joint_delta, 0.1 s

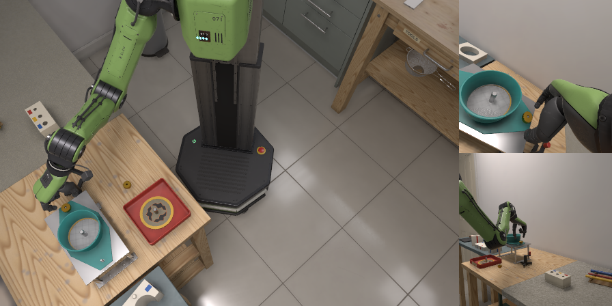R joints 24 25 103 -98 39, 555 -358 175, 0 0 -100, 73 -69 0, 32, tips 15 14 125, 15 78 125, 6 44 74, -10 40 65. Torso joints 817. Base. Camera 807 160 1166, -43 -7 -90, -16 99 -1

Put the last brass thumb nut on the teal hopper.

R463492605435500495t500504500i500496500m500500501r500499501 B500500500
